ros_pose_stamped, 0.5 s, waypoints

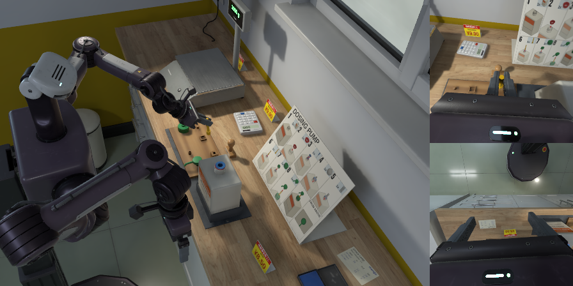R 265 -355 1288, 0 0 -100, 0 100 0, 110. L 598 190 1118, 78 -8 -62, -9 -100 2, 9. Base. Camera 71 -966 2248, 31 64 -70, 91 -41 3
right_pose: {position: {x: 0.2655, y: -0.3555, z: 1.2880}, orientation: {x: 0.001, y: -1.000, z: 0.000, w: 0.001}}
right_gripper: {position: 0.1100}
left_pose: {position: {x: 0.5980, y: 0.1902, z: 1.1181}, orientation: {x: 0.898, y: -0.037, z: 0.438, w: 0.027}}
left_gripper: {position: 0.0088}
base: {forward: 0.0000, left: 0.0000, turn_left: 0.000}

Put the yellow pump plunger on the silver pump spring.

right_pose: {position: {x: 0.2651, y: -0.3556, z: 1.2881}, orientation: {x: 0.001, y: -1.000, z: 0.000, w: 0.001}}
left_pose: {position: {x: 0.5644, y: 0.0655, z: 1.1956}, orientation: {x: 0.866, y: -0.139, z: 0.472, w: 0.084}}
left_gripper: {position: 0.0003}
base: {forward: -0.0002, left: 0.0001, turn_left: 0.000}
